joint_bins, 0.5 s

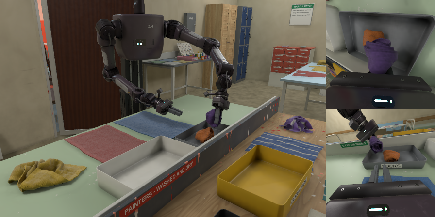R joints -24 -8 -17 95 -14 -2 166, 462 45 100, 83 50 -24, 50 -86 -6, 12. L joints 66 32 -87 58 -46 4 135, 647 161 91, 29 -38 -88, -33 82 -47, 14. Torso joints 845. Base. Camera 1564 -671 562, -83 46 -31, 49 87 0

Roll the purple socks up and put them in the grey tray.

128 128 128 128 128 128 128 28 118 119 126 107 138 135 117 23 128 128 128 128
